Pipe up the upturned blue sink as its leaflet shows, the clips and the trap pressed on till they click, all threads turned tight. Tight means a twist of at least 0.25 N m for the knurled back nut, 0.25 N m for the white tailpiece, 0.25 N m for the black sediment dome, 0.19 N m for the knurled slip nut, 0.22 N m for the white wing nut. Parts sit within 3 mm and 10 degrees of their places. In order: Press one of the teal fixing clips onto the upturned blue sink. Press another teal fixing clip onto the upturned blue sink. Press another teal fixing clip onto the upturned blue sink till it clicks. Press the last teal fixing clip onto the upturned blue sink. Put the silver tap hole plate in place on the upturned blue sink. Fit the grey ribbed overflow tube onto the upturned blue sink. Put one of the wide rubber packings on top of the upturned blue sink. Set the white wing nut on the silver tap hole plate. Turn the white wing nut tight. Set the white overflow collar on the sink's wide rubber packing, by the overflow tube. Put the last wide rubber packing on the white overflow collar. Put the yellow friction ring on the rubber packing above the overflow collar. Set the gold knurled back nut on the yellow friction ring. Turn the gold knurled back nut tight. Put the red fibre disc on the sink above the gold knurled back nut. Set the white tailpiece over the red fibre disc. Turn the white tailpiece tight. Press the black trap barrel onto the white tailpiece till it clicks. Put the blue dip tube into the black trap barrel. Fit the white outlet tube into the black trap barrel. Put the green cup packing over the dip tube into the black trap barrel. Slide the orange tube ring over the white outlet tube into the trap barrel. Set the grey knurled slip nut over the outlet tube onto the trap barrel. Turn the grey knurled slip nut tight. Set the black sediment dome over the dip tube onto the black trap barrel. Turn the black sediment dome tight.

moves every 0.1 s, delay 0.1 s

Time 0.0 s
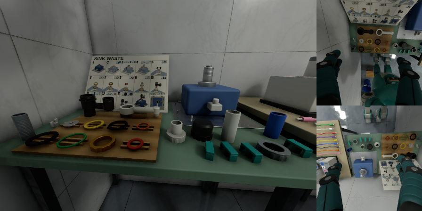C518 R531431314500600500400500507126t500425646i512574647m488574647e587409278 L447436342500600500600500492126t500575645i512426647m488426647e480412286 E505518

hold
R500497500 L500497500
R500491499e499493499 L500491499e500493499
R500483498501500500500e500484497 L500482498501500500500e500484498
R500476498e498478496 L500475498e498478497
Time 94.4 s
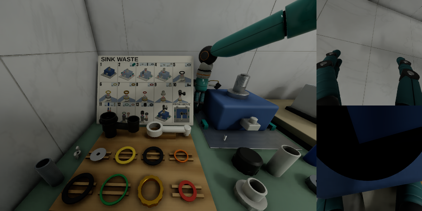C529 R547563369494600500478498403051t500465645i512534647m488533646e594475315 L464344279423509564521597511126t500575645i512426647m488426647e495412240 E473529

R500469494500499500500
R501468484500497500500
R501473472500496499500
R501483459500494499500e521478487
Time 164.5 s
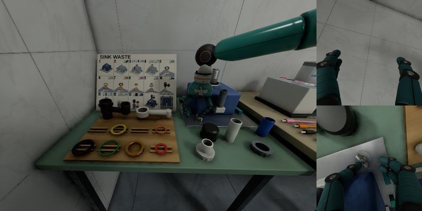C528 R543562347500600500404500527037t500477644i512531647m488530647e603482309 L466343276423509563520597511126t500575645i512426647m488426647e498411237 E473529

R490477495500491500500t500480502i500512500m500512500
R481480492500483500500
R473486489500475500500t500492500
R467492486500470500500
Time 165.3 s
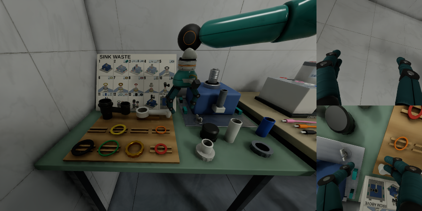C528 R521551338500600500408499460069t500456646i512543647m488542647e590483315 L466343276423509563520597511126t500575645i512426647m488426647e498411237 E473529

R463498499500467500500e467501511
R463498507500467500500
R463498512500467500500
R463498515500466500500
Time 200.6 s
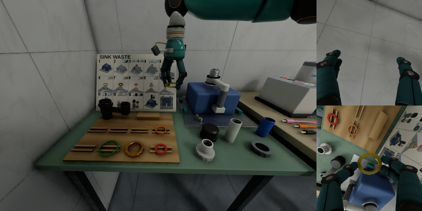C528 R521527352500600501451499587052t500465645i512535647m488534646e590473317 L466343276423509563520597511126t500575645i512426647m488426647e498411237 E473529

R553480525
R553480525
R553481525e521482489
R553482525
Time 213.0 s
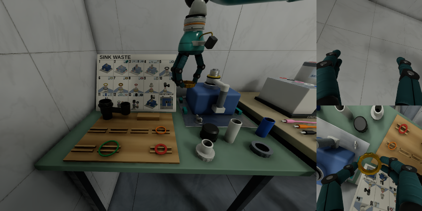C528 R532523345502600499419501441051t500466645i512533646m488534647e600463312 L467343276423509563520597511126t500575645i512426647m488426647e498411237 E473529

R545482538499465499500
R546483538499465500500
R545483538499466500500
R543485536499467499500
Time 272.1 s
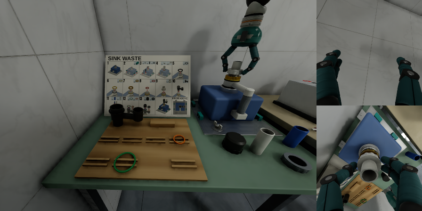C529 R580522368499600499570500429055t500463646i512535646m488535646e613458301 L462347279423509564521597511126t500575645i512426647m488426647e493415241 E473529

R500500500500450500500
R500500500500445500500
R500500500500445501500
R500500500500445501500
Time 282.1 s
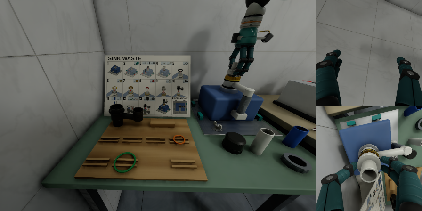C529 R580523368499600499489499401050t500466646i512532646m488532647e613461301 L462347279423509564521597511126t500575645i512426647m488426647e493415241 E473529

R499500500500500500500t500499500i500499500m500499500
Rt500506499i500497500m500497500
R500500500t500513498i500494499m500494499
R500500500t500516497i500491498m500490498
R500500500500504500500i500490498
R500500499500523500500i500489498m500489498
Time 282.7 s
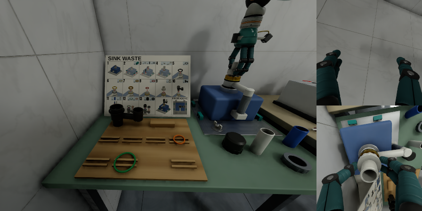C529 R580523368499600499489499401046t500467646i512531647m488530647e613461301 L462347279423509564521597511126t500575645i512426647m488426647e493415241 E473529

R500500499500544500500
R500500500500554499500e499498501
R500500500499556499500i500490498
R500500500500556500500
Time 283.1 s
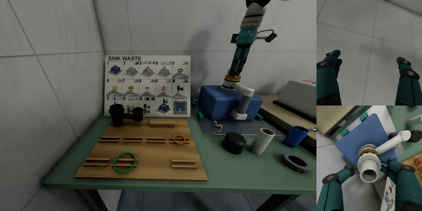C529 R580523368499600499431499427046t500467646i512530647m488530647e613461301 L462347279423509564521597511126t500575645i512426647m488426647e493415241 E473529

R500500499500555500500
R500500499500555499500
R499500500500556499500e500497499
R499500499500556500500
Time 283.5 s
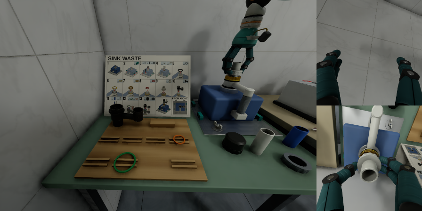C529 R580523368499600499400499501046t500467646i512530647m488530647e613460301 L462347279423509564521597511126t500575645i512426647m488426647e493415241 E473529

R500500499500556500500
R500500499499555500500
R499500499499556500500
R499500499499556499500
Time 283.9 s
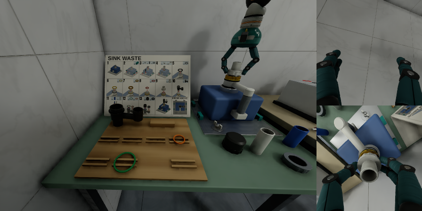C529 R580523368499600499434499575046t500467646i512530647m488530647e613460301 L462347279423509564521597511126t500575645i512426647m488426647e493415241 E473529

R499500500500555499500
R499500500500555499500e499495500
R499500499500555500500
R499500500499556500500
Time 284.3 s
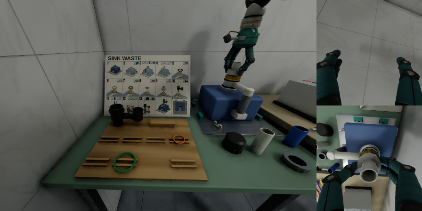C529 R580523368499600500511500599046t500467646i512530647m488530647e613459301 L462347279423509564521597511126t500575645i512426647m488426647e493415241 E473529

R499500500499556500500
R499500500500556500500
R499500500500555500500
R499500500500555500500
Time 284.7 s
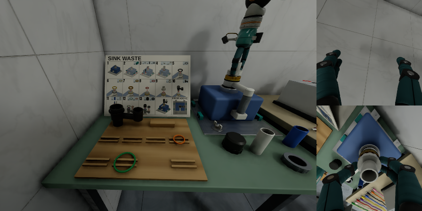C529 R580523368499600500581501559046t500467646i512530647m488530647e613459301 L462347279423509564521597511126t500575645i512426647m488426647e493415241 E473529

R499500500499556500500
R500500500499556500500
R500500500500556500500
R500500500500556499500
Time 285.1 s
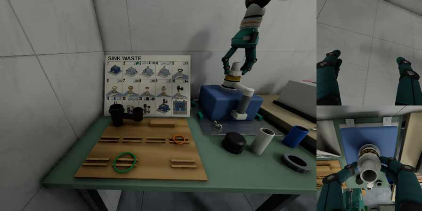C529 R580524368499600499598501479046t500467646i512530647m488530647e613459301 L462347279423509564521597511126t500575645i512426647m488426647e493415241 E473529

R499500500500552499500
R500500500500532500500
R500500500500512500500
Re499495500
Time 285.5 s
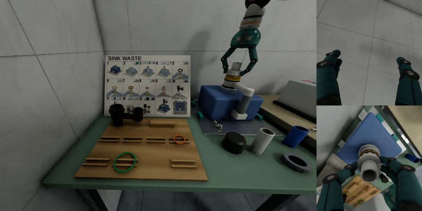C529 R580524368499600499569500428046t500467646i512530647m488530647e613459301 L462347279423509564521597511126t500575645i512426647m488426647e493415241 E473529

hold
hold
hold
Rt500511497i500492498m500492498
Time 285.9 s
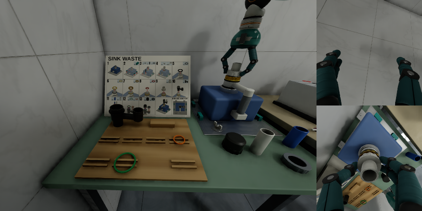C529 R580524368499600499569500428050t500465646i512532647m488532647e612458301 L462347279423509564521597511126t500575645i512426647m488426647e493415241 E473529

Rt500504499i500497499m500497499
Rt500499500i500501500m500501500
Rt500498500i500502500m500502500
Rt500497500i500503500m500503500
Rt500496500i500504500m500504500
Rt500497500
Rt500499500m500503500
R500500500500496500500
R500500500500477501500m500501500
R500500500500457501500
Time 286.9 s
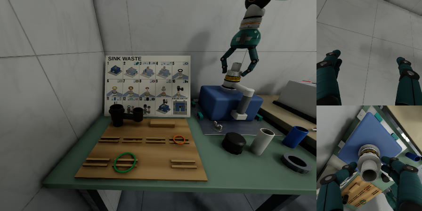C529 R580524368499600499574500433057t500462646i512536647m488536647e613458301 L462347279423509564521597511126t500575645i512426647m488426647e493415241 E473529

R500500500500448500500
R500500500500446500500
R500500500500445501500
R500500500500445501500
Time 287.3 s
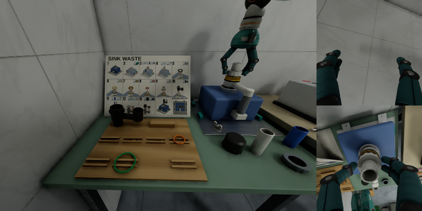C529 R580524368499600499600501503057t500462646i512536647m488536647e613459301 L462347279423509564521597511126t500575645i512426647m488426647e493415241 E473529

R500500500500446501500
R500500500501446501500
R500500500501445500500
R500500500500445500500
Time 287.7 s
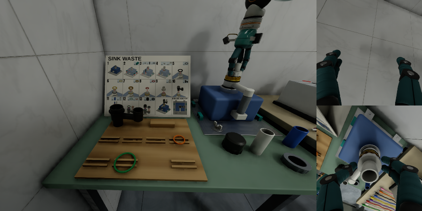C529 R580524368499600500566501575057t500462646i512536647m488536647e613460301 L462347279423509564521597511126t500575645i512426647m488426647e493415241 E473529

R500500500500446500500e499498501
R500500500500446500500
R500499500500445501500
R500500500500445501500
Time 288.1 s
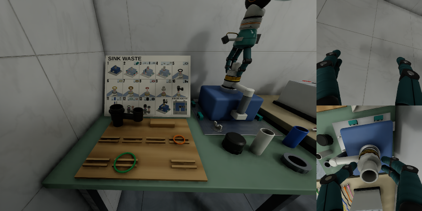C529 R579524368499600499490501599057t500462646i512536647m488536647e613460301 L462347279423509564521597511126t500575645i512426647m488426647e493415241 E473529

R500500500500445500500
R500500500500445500500
R500500500500445501500
R500501500500449501500t500504500i500496500m500496500
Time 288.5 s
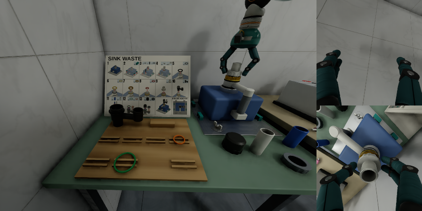C529 R580524368499600499420500560057t500462646i512536647m488536647e613461301 L462347279423509564521597511126t500575645i512426647m488426647e493415241 E473529

R500500500500468500500t500505500i500495500m500495500
Rt500505500i500495500m500495500
Rt500500499i500495500m500495500
Rt500501500i500499500m500499500
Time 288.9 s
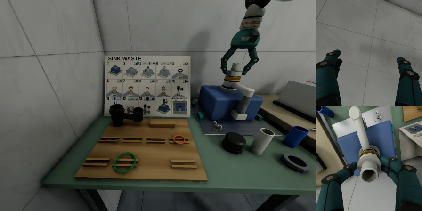C529 R580524368499600499403499526050t500465646i512531647m488532647e613461301 L462347279423509564521597511126t500575645i512426647m488426647e493415241 E473529

Rt500509498i500495499m500495499
Rt500517496i500490497m500490497
Rt500522494i500485496m500485496
R500500500500503500500
R500500500500521500500m500485497
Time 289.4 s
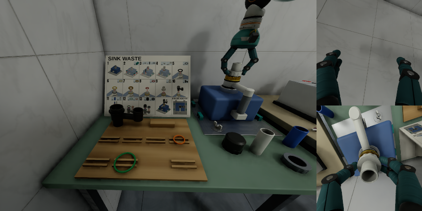C529 R580524368499600499404499528046t500467645i512530646m488530646e613461301 L462347279423509564521597511126t500575645i512426647m488426647e493415241 E473529

R500500500500541500500e500497500
R500500500500550500500
R500500500500552499500
R500500500500553499500
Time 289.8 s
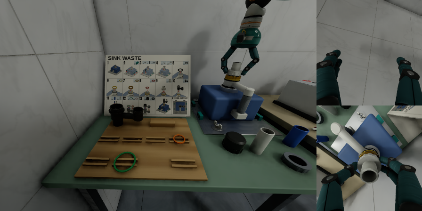C529 R580524368499600499443500582046t500467645i512530646m488531646e613460301 L462346279423509564521597511126t500575645i512426647m488426647e493415241 E473529

R500500500500552499500
R500500500500552500500
R500500500500552500500e499497501
R500500500499552500500
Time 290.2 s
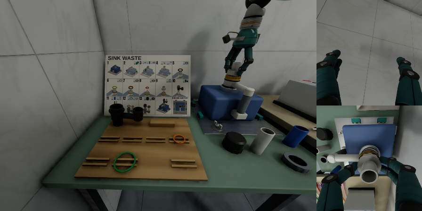C529 R579524368499600500517500599046t500467645i512530646m488531647e613459301 L462347279423509564521597511126t500575645i512426647m488426647e493415241 E473529

R500500500499553500500
R500500499500553499500
R500500499500550499500
R500500499499536500500
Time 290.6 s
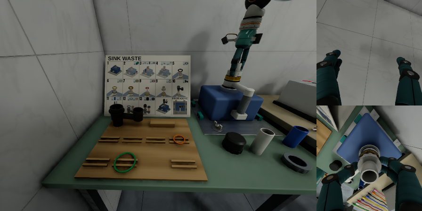C529 R579524368499600500581501559046t500468645i512530646m488531647e613460301 L462347279423509564521597511126t500575645i512426647m488426647e493415241 E473529

R500500499499522500500
R500500499500515500500
R500500499500514500500
R500500499500514500500
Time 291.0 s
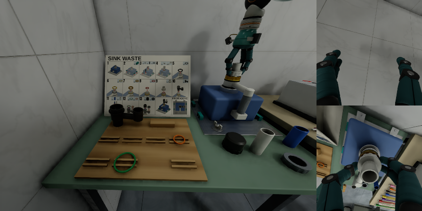C529 R580524368499600500594501534046t500468645i512530646m488531647e613460301 L462347279423509564521597511126t500575645i512426647m488426647e493415241 E473529

R500500499500513500500
R500500499500513500500
R500500499499514500500
R500500499499514500500
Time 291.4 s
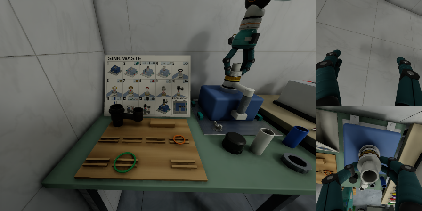C529 R580524368499600499599501514046t500468645i512530646m488531647e613460301 L462347279423509564521597511126t500575645i512426647m488426647e493415241 E473529

R500500499500513500500
R500500499500513500500e500495499
R500500499500513500500
R500500499500511500500
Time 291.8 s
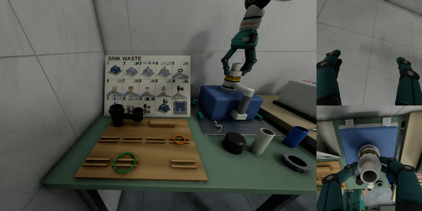C529 R580524368499600499600501495046t500468645i512530646m488531647e612459301 L462347279423509564521597511126t500575645i512426647m488426647e493415241 E473529

R500500499500508500500i500485497m500483496
R500500500500499500500
hold
hold
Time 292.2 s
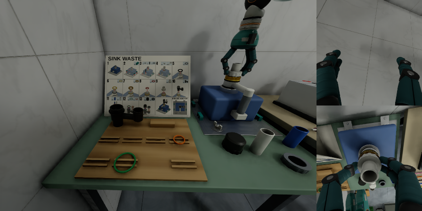C529 R580524368500600500600500493046t500468645i512530646m488531647e613459301 L462347279423509564521597511126t500575645i512426647m488426647e493415241 E473529

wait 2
Rt500517496i500487497m500486496
Rt500507499i500495499m500494499
Rt500499500i500501500m500501500
Rt500498500i500502500m500502500
Rt500497500i500503500m500503500
Rt500497500i500504500m500504500
Rt500495500i500506500m500506500
hold
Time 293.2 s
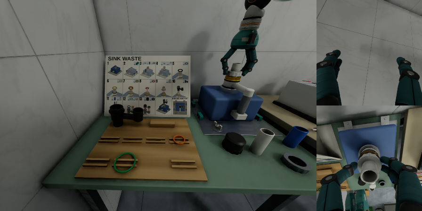C529 R580524368499600500600501492054t500463645i512534646m488535647e613459301 L462347279423509564521597511126t500575645i512426647m488426647e493415241 E473529

hold
Ri500502500
hold
R500495500
R500488500
